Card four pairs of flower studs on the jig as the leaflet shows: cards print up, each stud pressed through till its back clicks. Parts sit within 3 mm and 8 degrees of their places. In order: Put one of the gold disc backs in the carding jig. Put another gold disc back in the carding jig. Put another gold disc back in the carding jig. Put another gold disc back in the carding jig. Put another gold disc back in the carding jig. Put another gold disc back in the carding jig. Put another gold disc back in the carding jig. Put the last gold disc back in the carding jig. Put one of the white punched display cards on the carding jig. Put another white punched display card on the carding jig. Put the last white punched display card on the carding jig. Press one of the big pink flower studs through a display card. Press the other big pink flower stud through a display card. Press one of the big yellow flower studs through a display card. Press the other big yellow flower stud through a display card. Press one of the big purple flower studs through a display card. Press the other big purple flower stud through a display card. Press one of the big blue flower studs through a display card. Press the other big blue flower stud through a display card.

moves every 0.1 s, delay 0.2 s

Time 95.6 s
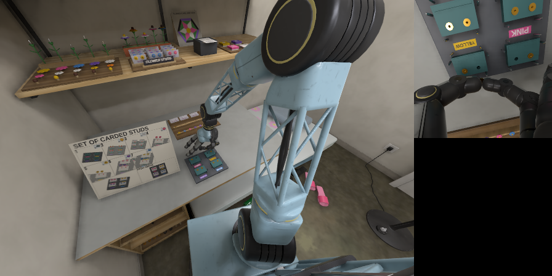C546 R499662383491600499403491478000t500486658i530614666m500509660r470615665e540508314

R500506500
R500503500
hold
hold
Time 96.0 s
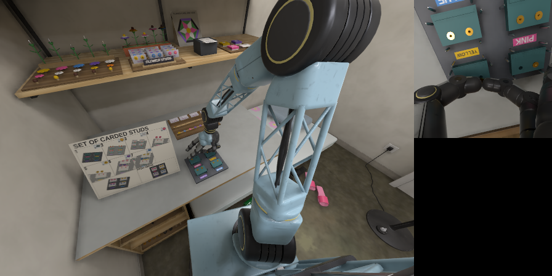C546 R500665381492600498403491478000t500486658i530614666m500509660r470615665e540508316

hold
R500501500
R500503500
R500505500
R500505500
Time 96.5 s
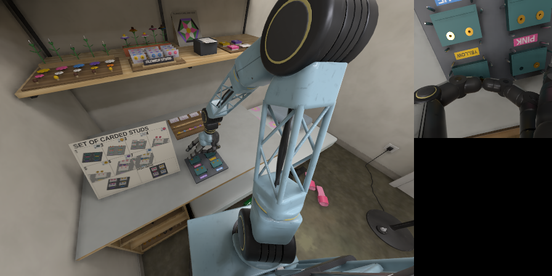C546 R499666381492600498403491478000t500486658i530614666m500509660r470615665e540509317

R500503500
R500502500t500501500
hold
R500501500
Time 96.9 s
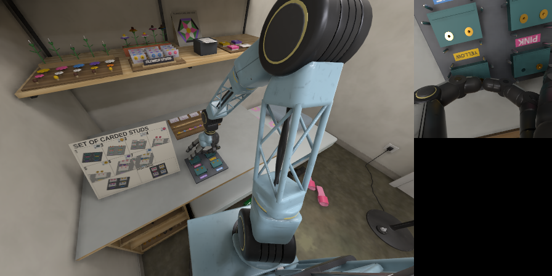C546 R499668381492600498403491478000t500486658i530614666m500509659r470615665e540509318

Rt500501499
hold
Ri500505496
Rt500501500i500502499
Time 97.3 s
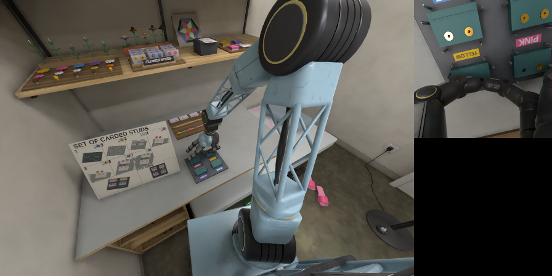C546 R499668381492600498403491478000t500486658i530614666m500509659r470615665e540509319

Rt500499500i500501500m500501500
hold
Rt500498500m500502500
Rm500502500
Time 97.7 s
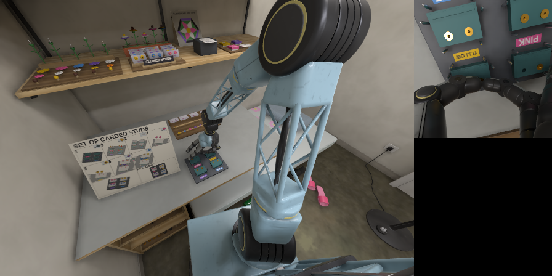C546 R499668381492600498403491478000t500485658i530615665m500509659r470615665e540509319

Rt500496500m500504500
Rt500493500i500504497m500507500r500503498
Rt500492500i500507494r500506495
Ri500506495r500507494
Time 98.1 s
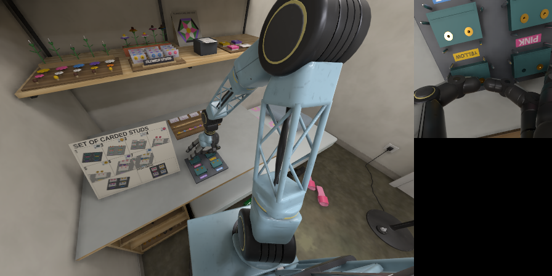C546 R499668381492600498403491478007t500482657i530614666m500513659r470616664e540509319

Rt500495501i500505495m500502501r500506495
Ri500505496r500504496
Rt500498501r500503498
R500499500t500499501
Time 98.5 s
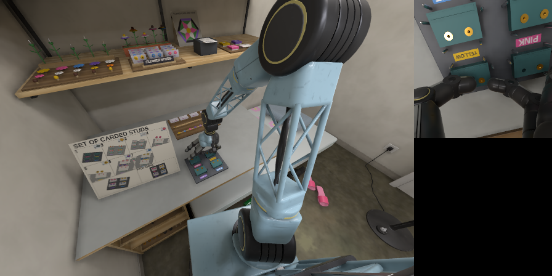C546 R499668381492600498403491478017t500477657i530616664m500517660r470623658e540509319

R500498500t500500501i500505496
Ri500504496
Rt500501501
Rt500503500i500504497
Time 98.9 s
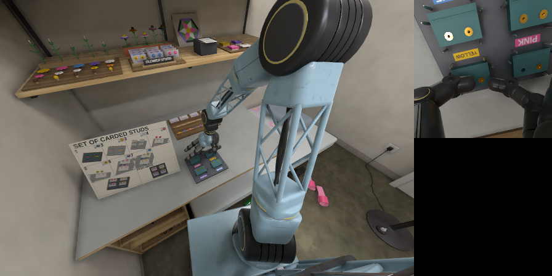C546 R499667381492600498403491478018t500476658i530622660m500517660r470625657e540509318

Rt500504500i500503497
R500499500i500504496
R500494500i500502498
R500488501i500501499
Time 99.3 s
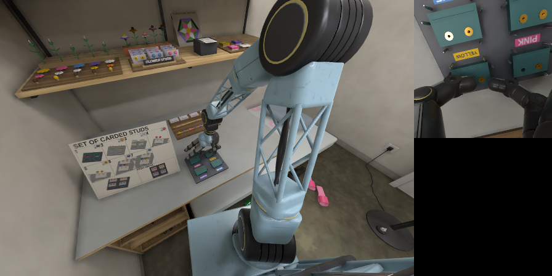C546 R499667381492600498403491478015t500479658i530623658m500517660r470625657e540509318

R496484506500503500500
R491484512500507500500
R484491521500512500500
R480497527500516500500
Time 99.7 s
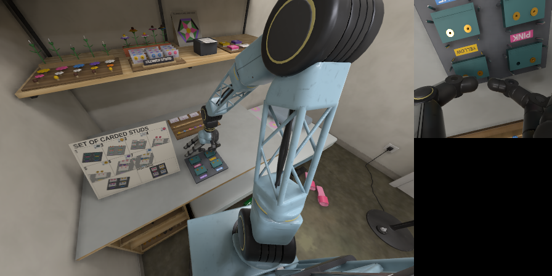C546 R498662383492600499402491481014t500480658i530625657m500517660r470625657e540508315

R476501532500518499500
R474501532500519499500
R473501533500519500500
R472501533500519500500
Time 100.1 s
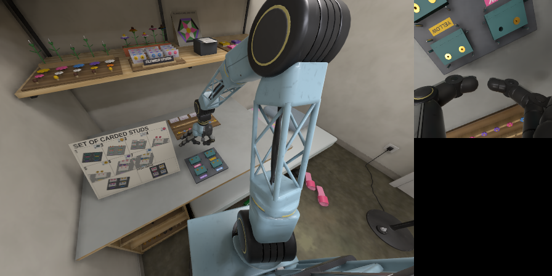C546 R489661395492600500400492505014t500480658i530625657m500517660r470625657e536511321

R470500532501519500500
R468500532501519499500
R468500532501519499500
R468501532500519500500
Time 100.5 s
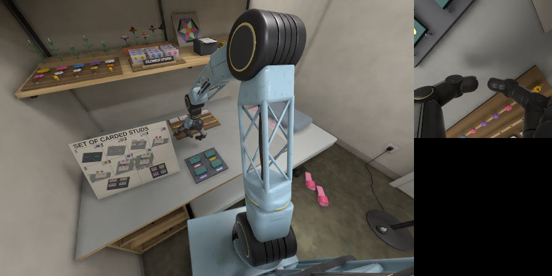C546 R477661409493600502406493533014t500480658i530625657m500517660r470625657e527516331

R468501531500518500500
R467501531501518500500
R467501531501519500500
R468500531501519500500
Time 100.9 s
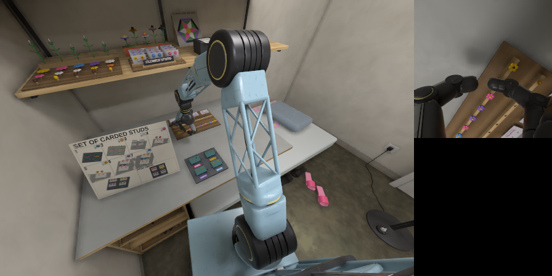C546 R463661423495600503419494558014t500480658i530625657m500517660r470625657e516524339

R469500532501518500500
R469501530500517500500
R474501525500515500500
R480502520501512500500
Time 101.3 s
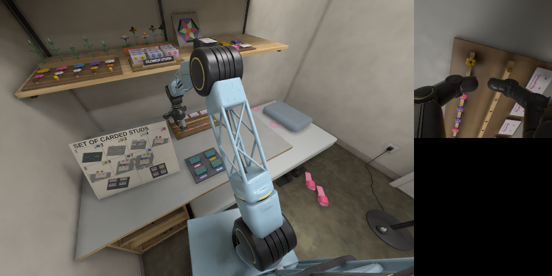C546 R448661438497600504441495581014t500480658i530625657m500518660r470625657e502536349

R486505514501508500500
R491510509501505500500
R496511504
R499507500
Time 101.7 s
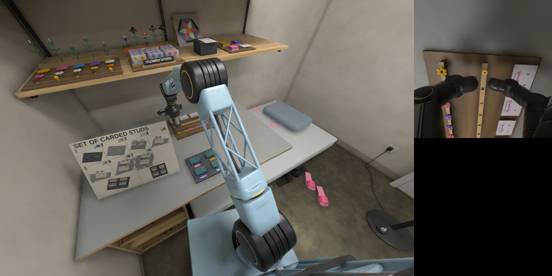C546 R442663445498600504452495588014t500480658i530625657m500518660r470625657e496542352

R501503500
hold
hold
hold
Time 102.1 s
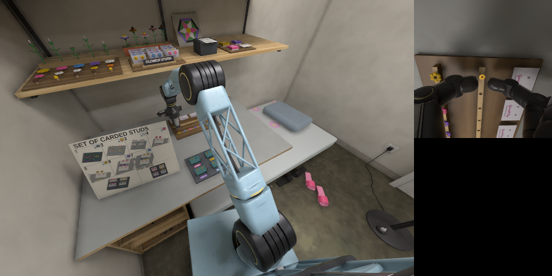C546 R441666445498600505453495588014t500480658i530625657m500518660r470625657e495544353

R501502500
R501504500499500500500
R501507500
R500508500
R500506500
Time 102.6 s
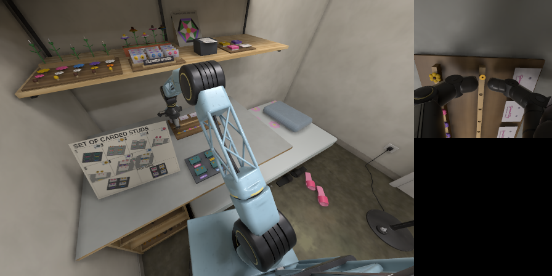C546 R442667445498600504453495588014t500480658i530625657m500518660r470625657e495545353

R500503500
hold
Rt500502500m500498500
R500500500t500505500m500495500
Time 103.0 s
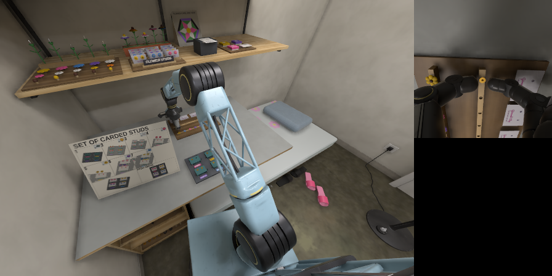C546 R442669445498600504453495588013t500480658i530625657m500517660r470625657e494546354

Rm500495500
Rt500505500m500495500
Rt500504500m500495500
Rt500499499m500495500
Rt500500498m500499499
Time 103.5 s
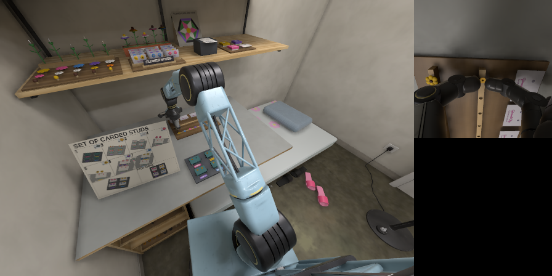C546 R442669445498600504453495588005t500484659i530625657m500512660r470625657e494546354

Rt500501498i500497503m500499498r500498502
Rt500503499i500494505m500499499r500496503
Ri500493506
Rr500497503
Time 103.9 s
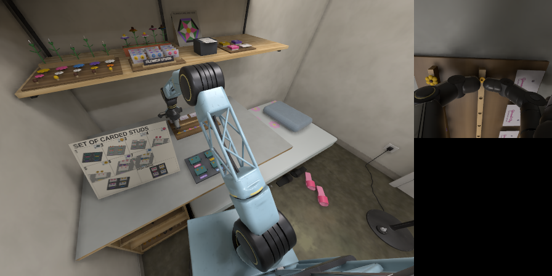C546 R442669445498600504453495588003t500484658i530623659m500510659r470623658e494546354

Ri500496503r500495504
hold
Rm500498499r500497503
R500499500r500498501
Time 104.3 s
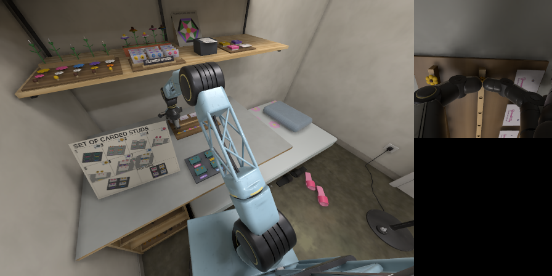C546 R442669445498600504453495588001t500486658i530617663m500510660r470619662e494546354

R500498500
R500495500r500499500
R500492500m500499500
R500489500
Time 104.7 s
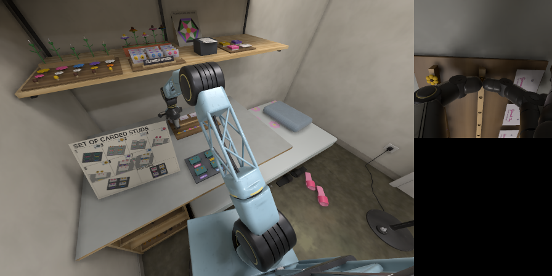C546 R442668445498600504453495588000t500486658i530616664m500509659r470615664e495546354

R501487499r500500501
R508486492
R518487483
R528492474r500501499
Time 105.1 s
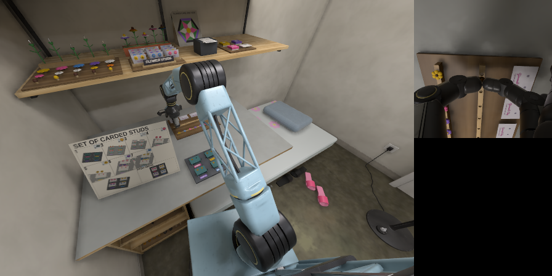C546 R443663444498600504453495588000t500486658i530616664m500509660r470617664e496542352

R534497467r500503497
R538499462501499500500
R540498460
R540498459
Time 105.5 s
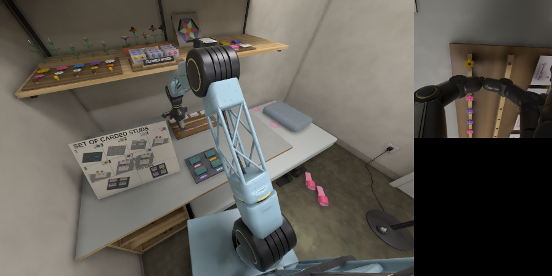C546 R454661433497600505453495588000t500486658i530616664m500509660r470615665e502533345

R538499458500500500500
R535499456
R531499453500500500500
R525499450
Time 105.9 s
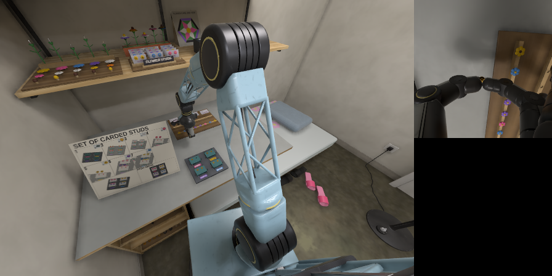C546 R472661412497600507452492588000t500486658i530616664m500509660r470614666e514518329

R521499448500500500500
R515499447
R510499448499501500500
R506500455499501500500
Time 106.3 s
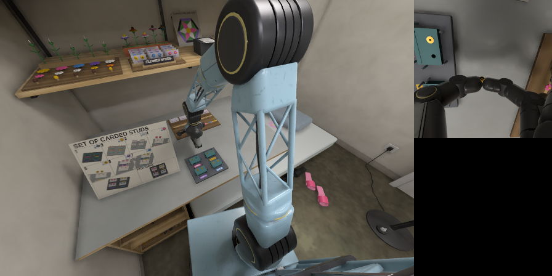C546 R481661393496600508452491587000t500486658i530616664m500509660r470614666e520511317

R503502464
R502507477
R501510487
R500511495
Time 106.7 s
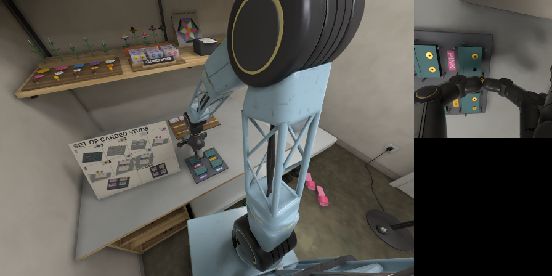C546 R483662375496600508453491588000t500486658i530616664m500509660r470614666e524505304

R500508498
R500504500
hold
hold
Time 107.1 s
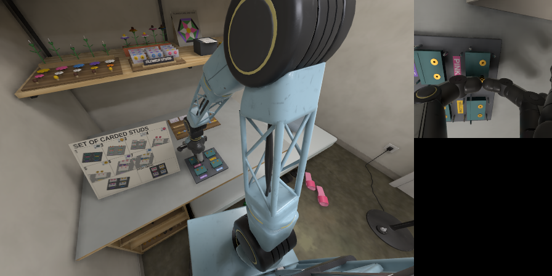C546 R483665373496600507453492588000t500486658i530616664m500509660r470614666e523506306

hold
R501501501
R502503501
R502504501
R501505501
R501505501501500500500
